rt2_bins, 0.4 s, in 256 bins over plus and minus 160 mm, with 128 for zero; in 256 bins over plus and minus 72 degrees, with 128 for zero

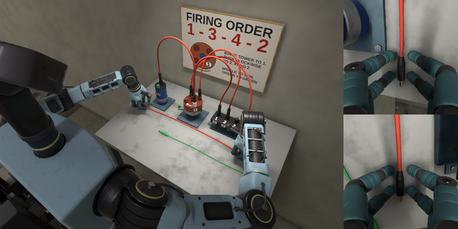R 545 -311 18, 8 2 -100, 98 -16 8, 17, tips 18 -17 131, 19 17 131, -19 16 131, -19 -17 131. L 555 234 23, 21 -2 -98, -98 -2 -21, 18, tips 18 17 131, 19 -17 131, -19 -17 131, -19 17 131. Base. Camera -8 -402 799, 54 44 -72, 57 -82 -7

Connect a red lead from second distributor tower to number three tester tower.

0 126 129 125 129 135 128 214 128 128 128 128 128 128 128 128 128 128 128 128 125 129 123 128 145 128 213 128 128 128 128 128 128 128 128 128 128 128 128 128 128 128
